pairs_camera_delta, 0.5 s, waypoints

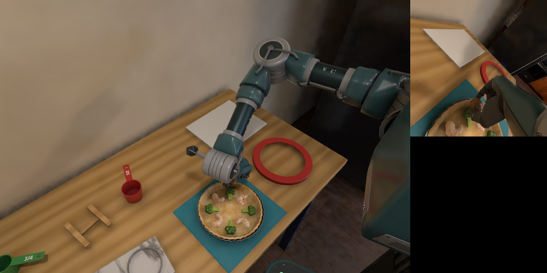R 84 138 863, 1 69 72, 56 -60 57, 16, tips 15 24 124, 15 65 125, 7 45 63, -10 42 56, -22 41 51. Base. Camera 1603, 0 -70 -72

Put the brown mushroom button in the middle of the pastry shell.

position x=-3 y=+63 z=-49 rotation rx=-0.5 ry=-3.9 rz=-4.1 grip=-15 thumb thumb_x=+1 thumb_y=+13 thumb_z=-3 index index_x=+2 index_y=-12 index_z=-3 middle middle_x=+0 middle_y=+0 middle_z=+0 ring ring_x=+0 ring_y=+0 ring_z=+0 little little_x=+0 little_y=+0 little_z=+1 | base forward=+0 left=+0 turn_left=+0.0
